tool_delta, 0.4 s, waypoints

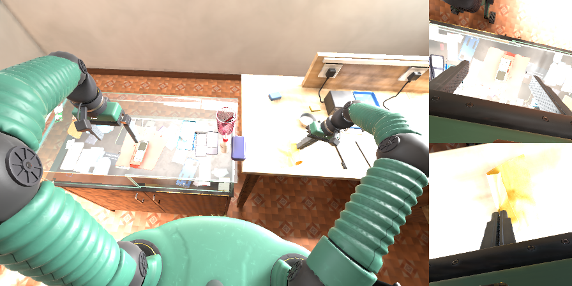R 377 762 427, -34 94 2, -94 -34 6, 2. L -310 542 338, 0 100 0, -100 0 8, 110. Base. Head 5 60. Camera 1751, 0 86 50, 100 0 0

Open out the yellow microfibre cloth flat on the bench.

R499476508500500500515 B500500500
